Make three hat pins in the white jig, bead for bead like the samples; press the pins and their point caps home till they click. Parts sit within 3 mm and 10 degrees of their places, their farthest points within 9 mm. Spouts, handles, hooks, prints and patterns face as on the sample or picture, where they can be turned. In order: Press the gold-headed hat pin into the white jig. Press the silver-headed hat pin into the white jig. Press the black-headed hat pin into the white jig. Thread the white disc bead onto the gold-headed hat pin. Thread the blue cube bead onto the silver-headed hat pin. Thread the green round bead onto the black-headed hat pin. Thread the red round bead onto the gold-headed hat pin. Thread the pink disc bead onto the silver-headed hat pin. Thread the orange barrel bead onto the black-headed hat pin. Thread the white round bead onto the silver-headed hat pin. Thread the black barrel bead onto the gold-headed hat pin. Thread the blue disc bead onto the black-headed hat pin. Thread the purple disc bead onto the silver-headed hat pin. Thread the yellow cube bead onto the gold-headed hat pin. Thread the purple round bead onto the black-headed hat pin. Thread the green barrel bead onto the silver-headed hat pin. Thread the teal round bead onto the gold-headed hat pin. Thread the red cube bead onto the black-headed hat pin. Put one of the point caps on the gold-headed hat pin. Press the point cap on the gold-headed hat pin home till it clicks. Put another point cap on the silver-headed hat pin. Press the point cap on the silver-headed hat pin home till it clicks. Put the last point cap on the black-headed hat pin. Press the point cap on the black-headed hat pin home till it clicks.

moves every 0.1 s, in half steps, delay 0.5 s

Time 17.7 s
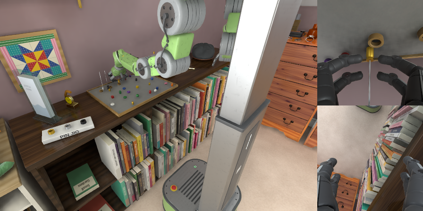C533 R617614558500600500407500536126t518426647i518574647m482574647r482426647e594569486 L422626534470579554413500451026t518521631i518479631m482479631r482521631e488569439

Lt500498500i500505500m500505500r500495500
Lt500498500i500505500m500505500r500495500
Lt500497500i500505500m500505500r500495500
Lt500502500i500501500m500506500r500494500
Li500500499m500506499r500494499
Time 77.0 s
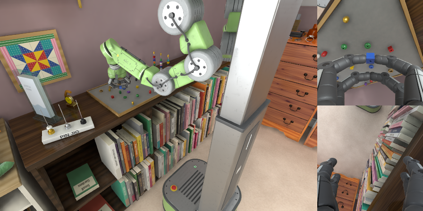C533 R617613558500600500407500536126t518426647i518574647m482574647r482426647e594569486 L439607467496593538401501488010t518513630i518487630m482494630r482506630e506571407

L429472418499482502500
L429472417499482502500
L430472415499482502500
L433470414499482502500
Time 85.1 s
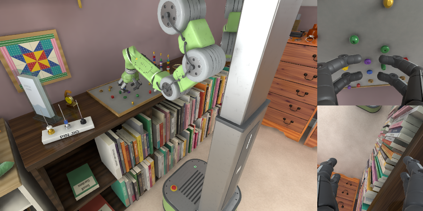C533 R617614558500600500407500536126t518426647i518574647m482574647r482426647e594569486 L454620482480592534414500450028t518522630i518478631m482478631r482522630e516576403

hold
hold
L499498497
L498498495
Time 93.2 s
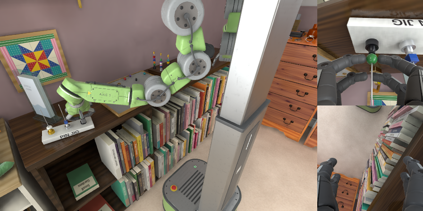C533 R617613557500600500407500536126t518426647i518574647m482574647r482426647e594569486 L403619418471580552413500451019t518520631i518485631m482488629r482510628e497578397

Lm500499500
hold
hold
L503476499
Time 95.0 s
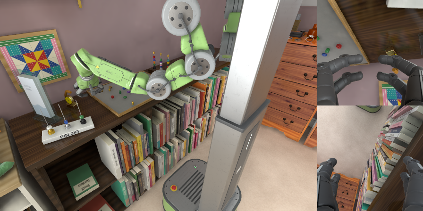C533 R617613558500600500407500536126t518426647i518574647m482574647r482426647e594569486 L409603447471581550413500450026t518521631i518479631m482479631r482521631e500574403

L524518605498500499500
L523518607
L523518607498500499500
L524520605
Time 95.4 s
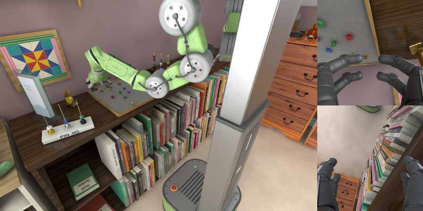C533 R617613557500600500407500536126t518426647i518574647m482574647r482426647e594569486 L414608469472583549413500450026t518521631i518479631m482479631r482521631e499575408

L522518604498500499500t500501500m500499500
L522518606499502497500
L522518606
L524520605498500499500
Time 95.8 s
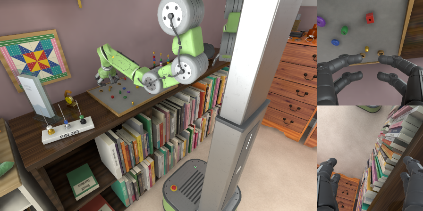C533 R617613557500600500407500536126t518426647i518574647m482574647r482426647e594569486 L419612491473584547413500450027t518521631i518479631m482479631r482522631e496575416

L522518604498500499500
L521516599498500499500
L519514589i500499500r500501500
L514510567
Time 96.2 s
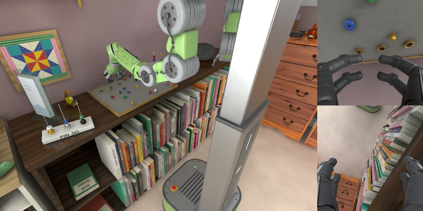C533 R617614558500600500407500536126t518426647i518574647m482574647r482426647e594569486 L424616517474585546413500451027t518522631i518479631m482478631r482522631e491571432

L508506544501500498500
L504504520
hold
hold
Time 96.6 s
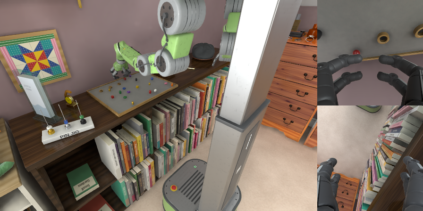C533 R617614558500600500407500536126t518426647i518574647m482574647r482426647e594569486 L428620536475586544413500451028t518522631i518478631m482478631r482522631e488566444

hold
hold
hold
L499498497
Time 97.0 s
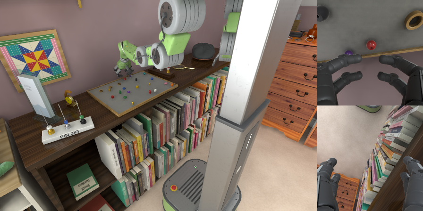C533 R617614558500600500407500536126t518426647i518574647m482574647r482426647e594569486 L431622547476587544413500451029t518522631i518478631m482478631r482523631e486560453

L498498495
hold
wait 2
L501514494
L502532492
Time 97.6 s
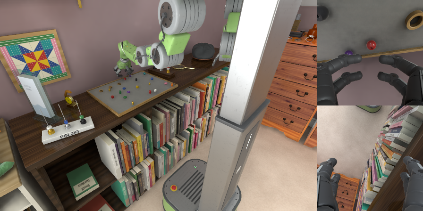C533 R617614558500600500407500536126t518426647i518574647m482574647r482426647e594569486 L431622547476586544413500451029t518522631i518478631m482478631r482523631e486561453

L502540492
L500532496
L502518496
hold
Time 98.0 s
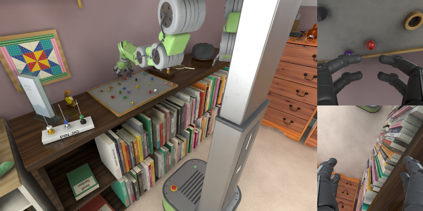C533 R617614558500600500407500536126t518426647i518574647m482574647r482426647e594569486 L431622546476586544413500451029t518522631i518478631m482478631r482523631e486561453

hold
Lt500497500i500503500m500503500r500497500
Lt500495500i500505500m500506500r500491500
Lt500495500i500505500r500495500
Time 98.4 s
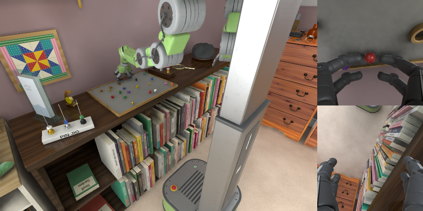C533 R617614558500600500407500536126t518426647i518574647m482574647r482426647e594569486 L431630546476586544413500451028t518522631i518478631m482478631r482523631e486562453

Li500505500m500506500r500494500
Lt500498500i500505500m500506499r500495499
Lt500498500i500505500
Lt500502499i500501499m500501499r500499499
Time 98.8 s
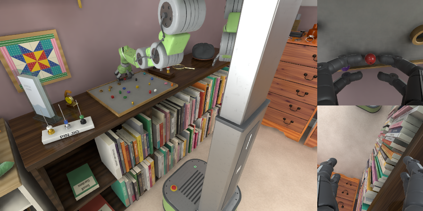C533 R617614558500600500407500536126t518426647i518574647m482574647r482426647e594569486 L431630546476586544413500451026t518521631i518479631m482479631r482521631e486562453

Lt500500499i500503498m500503498r500497498
Li500503498
Lt500497500i500504499m500504499r500496499
Lt500497499
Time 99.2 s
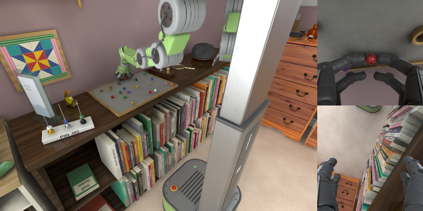C533 R617614558500600500407500536126t518426647i518574647m482574647r482426647e594569486 L431630546476587544413500451016t518517631i518484631m482486631r482514631e486562453

Lt500497500i500503500m500501500r500499500
Li500503499
L500496496
L498480486
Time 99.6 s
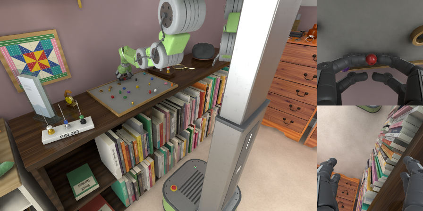C533 R617614558500600500407500536126t518426647i518574647m482574647r482426647e594569486 L431630546476587544413500451016t518517630i518486630m482490629r482510629e486563453

L494462471
L487454445
L482458422
L479464403
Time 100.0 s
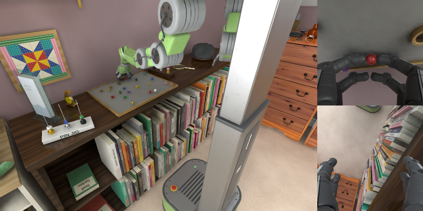C533 R617614558500600500407500536126t518426647i518574647m482574647r482426647e594569486 L431630545476587544413500451015t518517630i518486630m482491629r482509629e486563453

L475466392
L473470387m500501500
L471472386t500497498i500504498r500499500
L469474385t500496498i500506498m500503499r500498499
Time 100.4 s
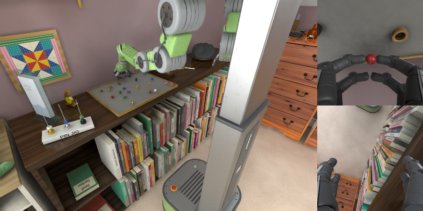C533 R617614558500600500407500536126t518426647i518574647m482574647r482426647e594569486 L429623538475586544413500451015t518517631i518486630m482491629r482509629e487565447

L467472386
L465472385r500498500
L464472387
L462472386e500504460
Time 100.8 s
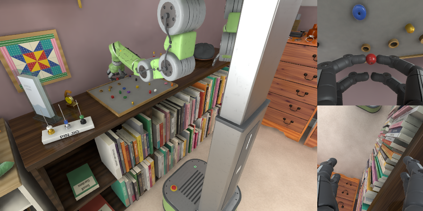C533 R617613557500600500407500536126t518426647i518574647m482574647r482426647e594569486 L424617517475586544413501451015t518517631i518486630m482491629r482509629e490570433

L460472387e495502464
L459472389e491496469
L456474389e485492471
L455472391
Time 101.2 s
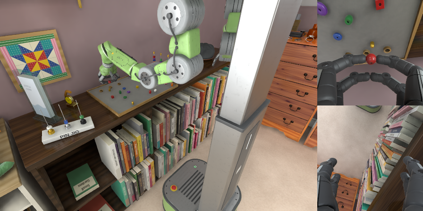C533 R617613557500600500407500536126t518426647i518574647m482574647r482426647e594569486 L416610491475586544413501451014t518516630i518486631m482493628r482508629e493572418

L453472390
L453470392
L453472392t500497499m500500501
L450472393i500505498m500499501r500501500
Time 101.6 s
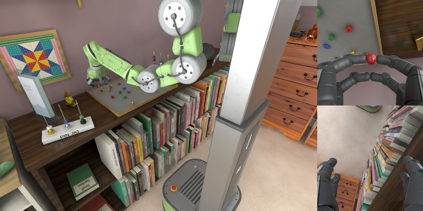C533 R617613557500600500407500536126t518426647i518574647m482574647r482426647e594569486 L409605471476586544413501451014t518516630i518486631m482493628r482507629e492572413

L449472395
L448472397
L446472396
L445472398
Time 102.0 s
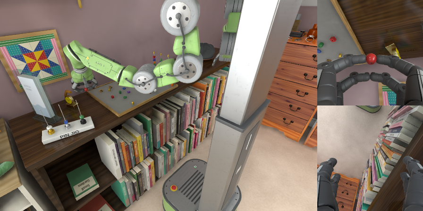C533 R617613557500600500407500536126t518426647i518574647m482574647r482426647e594569486 L399600449476586544413501451014t518516630i518486631m482493628r482507629e487569407

L445474399
L446478405
L450484411
L464496433
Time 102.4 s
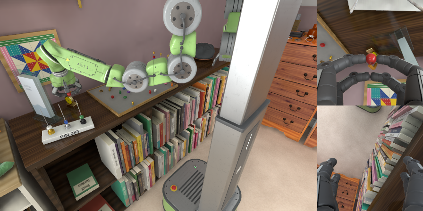C533 R617613557500600500407500536126t518426647i518574647m482574647r482426647e594569486 L387594425476586544413501451014t518516631i518486631m482492629r482508629e475562399

L476506457
L491508482m500501500r500499500
L498500495m500500499
hold
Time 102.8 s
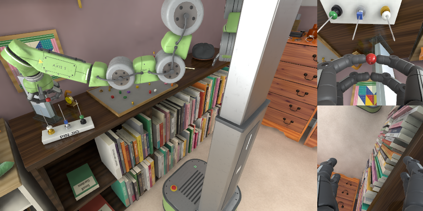C533 R616613557500600500407500536126t518426647i518574647m482574647r482426647e594569486 L376590408476586545413501451014t518516631i518486631m482492629r482508629e466556393

hold
hold
hold
L504500500
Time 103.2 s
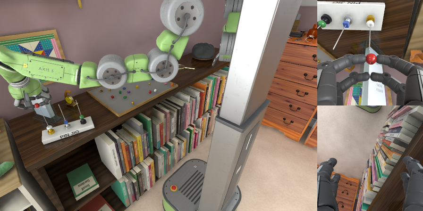C533 R616613557500600500407500536126t518426647i518574647m482574647r482426647e594569486 L371591400476586544413501451015t518516631i518486631m482492629r482508629e461553388

L505498503
hold
hold
hold
hold
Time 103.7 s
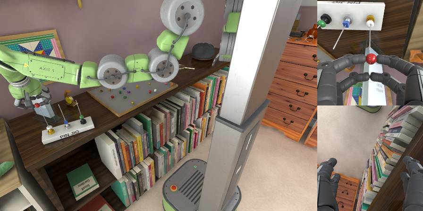C533 R616613557500600500407500536126t518426647i518574647m482574647r482426647e594569486 L372591400476586544413500451015t518516631i518486631m482492628r482508629e461553388

L504508497
L506514496
L505518498
L503512499
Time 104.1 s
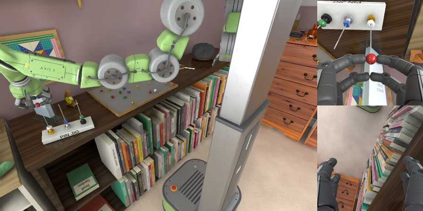C533 R616613557500600500407500536126t518426647i518574647m482574647r482426647e594569486 L372590400476586544413500451015t518516631i518486631m482492628r482508629e461553388

hold
L503500499
hold
hold
L504516500
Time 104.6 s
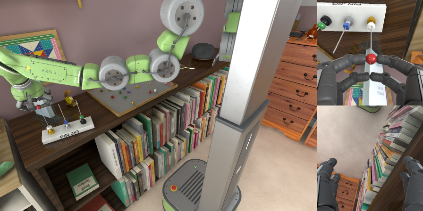C533 R616613557500600500407500536126t518426647i518574647m482574647r482426647e594569486 L372593400476586544413500451015t518516631i518486631m482492628r482508629e462555388

L504536502
L504560500502500501500
L503572499503500504500
L503574499
L503564499503500504500
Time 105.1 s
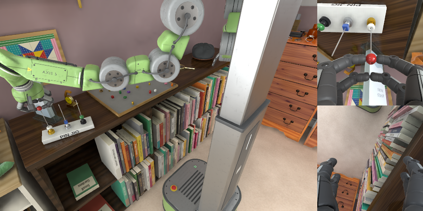C533 R616613557500600500407500536126t518426647i518574647m482574647r482426647e594569486 L372594400476586544413500451015t518516631i518486631m482492628r482508629e462555388

L503548499
L503534499t500498499i500504498
L502516501t500499500i500501500
Lt500501500i500499500m500499500r500501500
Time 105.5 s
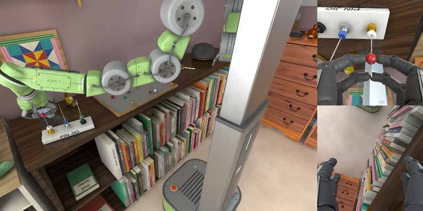C533 R616613557500600500407500536126t518426647i518574647m482574647r482426647e594569486 L373605400475586545413500451015t518516631i518486631m482492628r482508629e463560388

Lt500501500m500498500r500502500
Lt500502500i500498500m500497500r500503500
Lt500503499i500498499m500497500r500503500
Lt500505500i500494500m500492501r500508501
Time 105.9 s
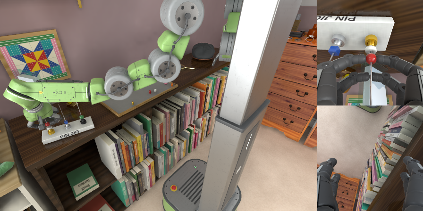C533 R616613557500600500407500536126t518426647i518574647m482574647r482426647e594569486 L372616400474585546413500451015t518517631i518486631m482492628r482508629e464564388

Lm500491501r500510501
Lt500501500i500496500m500492502r500509501
hold
Lm500497501
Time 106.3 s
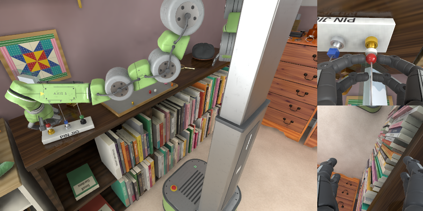C533 R616613557500600500407500536126t518426647i518574647m482574647r482426647e594569486 L372617400474585546413500451018t518518631i518484631m482490628r482510629e464565388

Lt500499500
hold
hold
L503472499
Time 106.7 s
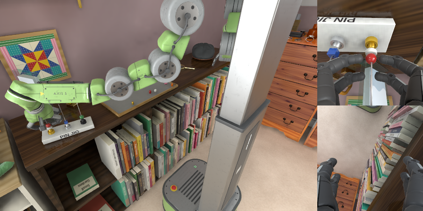C533 R616613557500600500407500536126t518426647i518574647m482574647r482426647e594569486 L372617400474585546413500451027t518523631i518479631m482482629r482518630e464565388

L503444499
L501412498
L504394502
L513388515
L529400532499502497500
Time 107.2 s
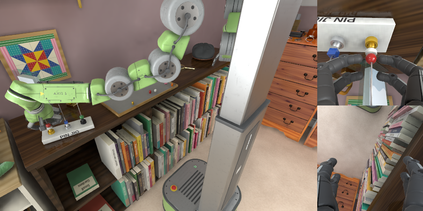C533 R616613557500600500407500536126t518426647i518574647m482574647r482426647e594569486 L373617400474585546413500451026t518521631i518479631m482479630r482520630e464565388

L550440558499506497500
L566478579496510498500r500501501
L576510591496512498500
L575518592496512498500m500499500r500501500
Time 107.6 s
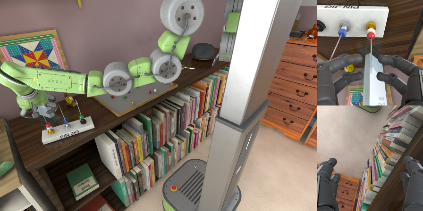C533 R616613557501600500407500536126t518426647i518574647m482574647r482426647e594569486 L373599400473585546413499451026t518521631i518479631m482479630r482520630e464560388

L576524591499510497500
L579524590499510497500
L580524588497510496500
L580524588496512498500t500501500
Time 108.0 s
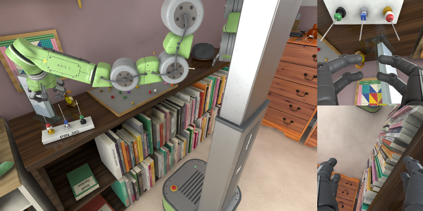C533 R616613557501600500407500536126t518426647i518574647m482574647r482426647e594569486 L385589415476586545411498455026t518521631i518479631m482479630r482521631e473559395

L580524588496512498500
L580522586499510497500
L582522582499510497500
L582522582498510499500i500499500m500499500r500501500
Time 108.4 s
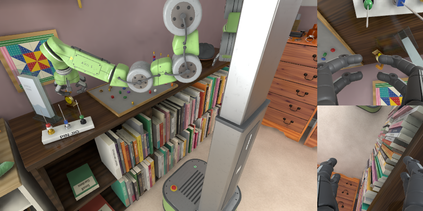C533 R617613557501600500407500536126t518426647i518574647m482574647r482426647e594569486 L398593431479587544408498460026t518521631i518479631m482479631r482521630e482564400

L583522581496510498500
L583522581497510496500
L584522579497510496500
L585522577498510499500
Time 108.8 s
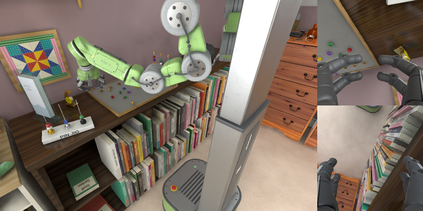C533 R617613557501600500407500536126t518426647i518574647m482574647r482426647e594569486 L415598449483588543406498467027t518522631i518479631m482478631r482521630e495568405

L586522575498510499500
L587522573498510499500
L587522573497510496500
L587522573497510496500t500501500
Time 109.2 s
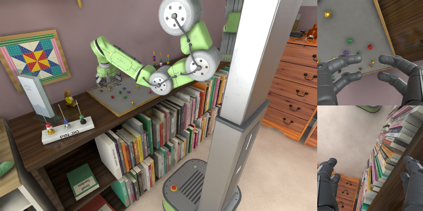C533 R617613558500600500407500536126t518426647i518574647m482574647r482426647e594569486 L434603468487590541403498474028t518522631i518478631m482478631r482522630e506572407

L587522573498510499500
L590522571498510499500
L591520569499510497500
L591520569499510497500
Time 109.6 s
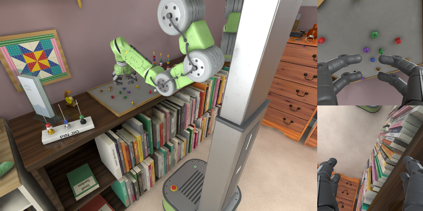C533 R617614558500600500407500536126t518426647i518574647m482574647r482426647e594569486 L450608482490591540402498479028t518522631i518478631m482478631r482522630e510573407

L592522567496510498500
L592520567496510498500i500499500m500499500r500501500
L592520567498510499500
L593522565499510497500
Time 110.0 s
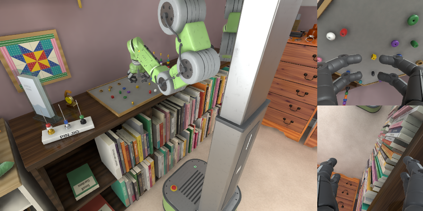C533 R617614558500600500407500536126t518426647i518574647m482574647r482426647e594569486 L468612497493592538401498486029t518523631i518478631m482478631r482522630e512574409

L588520561499510497500
L582516556499508497500
L564512542498506499500
L544508528498504499500
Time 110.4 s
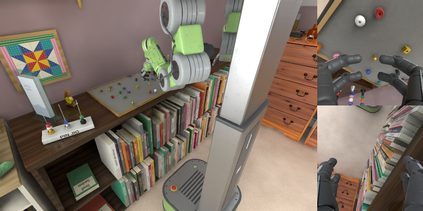C533 R617614558500600500407500536126t518426647i518574647m482574647r482426647e594569486 L490618513497593536400499494030t518523631i518477631m482477631r482523630e513574418

L521504512
L505500503501502498500
L499498497
hold
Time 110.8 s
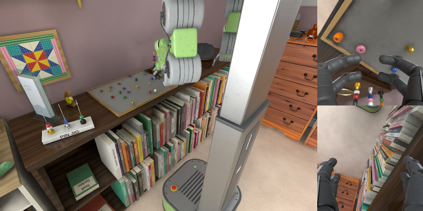C533 R617614558500600500407500536126t518426647i518574647m482574647r482426647e594569486 L505621524499594535400500499030t518523631i518477631m482477631r482523631e515573425

hold
hold
L500500496
L498500495
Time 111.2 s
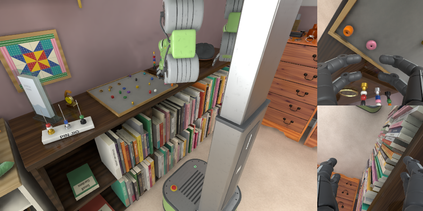C533 R617614558500600500407500536126t518426647i518574647m482574647r482426647e594569486 L509622527500594534400500501030t518523631i518477631m482477631r482523631e516573429

hold
hold
L499498497
hold
L500508496
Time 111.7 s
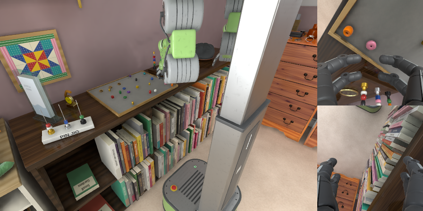C533 R617614558500600500407500536126t518426647i518574647m482574647r482426647e594569486 L509622527500594534400500501030t518523631i518477631m482477631r482523631e516573429

L501524494
L499536493
L499536493
L500526496
hold
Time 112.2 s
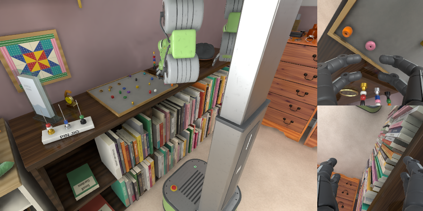C533 R617614558500600500407500536126t518426647i518574647m482574647r482426647e594569486 L509622527500594534400500501030t518523631i518477631m482477631r482523631e516573429

L501500498502500501500
L501498498
Lt500494500i500506500m500506500r500495500
Lt500488500i500512500m500511500r500489500
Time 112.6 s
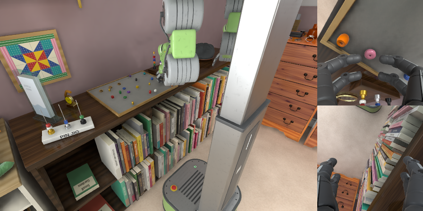C533 R617614558500600500407500536126t518426647i518574647m482574647r482426647e594569486 L509630526500594534400500501030t518523631i518477631m482477631r482523631e516575427

Lt500495500i500506500m500506500r500494500
Lt500500499i500503498m500503499r500497499
Lt500501498m500500498
Lt500499499i500503498m500501499r500499499
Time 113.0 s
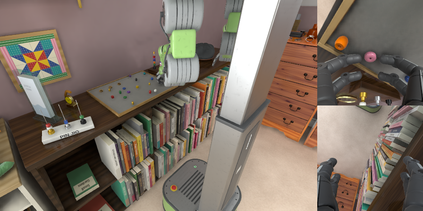C533 R617614558500600500407500536126t518426647i518574647m482574647r482426647e594569486 L509630526500594534400500501030t518523631i518477631m482477631r482523631e516575427

hold
Lt500499501i500501501m500501501r500499501
Lt500501501i500499501m500504501r500496501
hold
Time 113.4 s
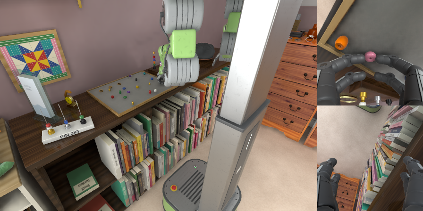C533 R617614558500600500407500536126t518426647i518574647m482574647r482426647e594569486 L509630526500594534400500501017t518517630i518484630m482484630r482516630e516575427

Lt500499499i500502499m500501499r500499499
L495490493t500496499i500504499m500501499r500499499
L485472486r500499499
L468458475500498500500
